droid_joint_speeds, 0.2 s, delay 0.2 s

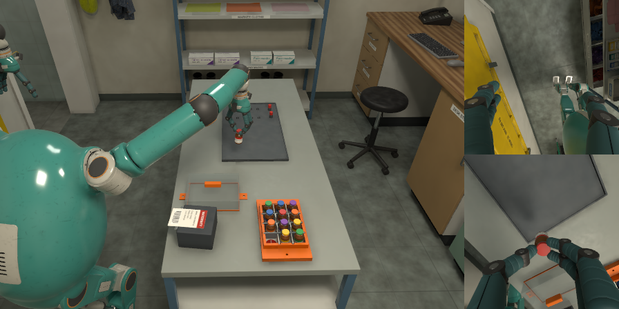R joints -38 136 48 60 126 -84 102, 527 -500 1000, 0 1 -100, -25 -97 -1, 14, tips 0 -15 145, 12 15 146, -12 16 146. L joints 159 102 -105 111 -60 108 -48, 375 355 1126, 0 0 -100, 0 -100 0, 126, tips 0 75 145, 12 -74 147, -12 -74 147. Torso joints 413. Base. Camera -618 -786 1772, 77 21 -61, 26 -96 0

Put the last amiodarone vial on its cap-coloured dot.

[0.29, -0.33, -0.07, 0.37, -0.21, -0.06, 0.09, 1.00, 0.000, 0.000, 0.000, 0.000, 0.000, 0.000, 0.000, 0.000, 0.000, 0.01, 0.00, 0.01, 0.01, 0.01, 0.00, 0.02, 0.00, 0.000, 0.000, 0.000, 0.000, 0.000, 0.000, 0.000, 0.000, 0.000, 0.000, -0.002, 0.000, 0.00]
